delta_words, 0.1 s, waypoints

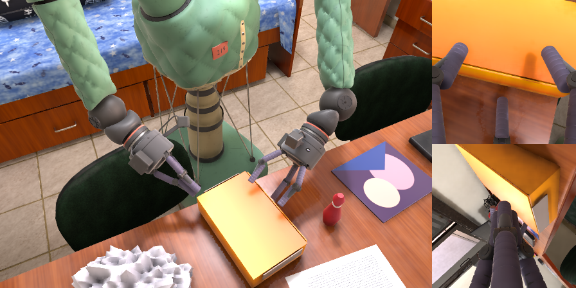R -65 598 399, 74 47 -49, -39 88 26, 2. L 96 622 402, -63 49 -60, -78 -43 45, 80. Camera 682, -2 75 66, 100 3 0

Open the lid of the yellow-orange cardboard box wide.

R right 6 down 23 near 10 tipaway 0 close 2 L left 18 down 7 near 15 tipaway 0
